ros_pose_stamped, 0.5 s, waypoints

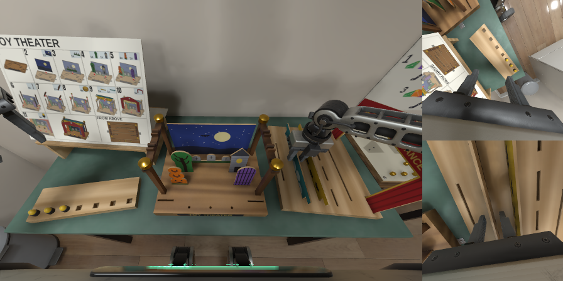R 412 -306 44, 0 0 -100, -9 -100 0, 30. L 290 375 284, 0 0 -100, -71 71 0, 60. Base. Head 0 52. Camera 115 0 526, 61 0 -79, 0 -100 0
right_pose: {position: {x: 0.4122, y: -0.3060, z: 0.0439}, orientation: {x: 0.999, y: -0.045, z: -0.002, w: 0.001}}
right_gripper: {position: 0.0300}
left_pose: {position: {x: 0.2901, y: 0.3748, z: 0.2841}, orientation: {x: 0.383, y: -0.924, z: -0.001, w: 0.000}}
left_gripper: {position: 0.0597}
base: {forward: 0.0000, left: 0.0000, turn_left: 0.000}
head: {pan: 0.001, tilt: 0.909}

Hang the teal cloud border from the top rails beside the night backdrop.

right_pose: {position: {x: 0.4121, y: -0.3061, z: 0.0441}, orientation: {x: 0.999, y: -0.045, z: -0.002, w: 0.001}}
right_gripper: {position: 0.0000}
left_pose: {position: {x: 0.2900, y: 0.3749, z: 0.2841}, orientation: {x: 0.383, y: -0.924, z: -0.001, w: 0.000}}
base: {forward: 0.0000, left: 0.0001, turn_left: 0.000}
head: {pan: 0.001, tilt: 0.908}
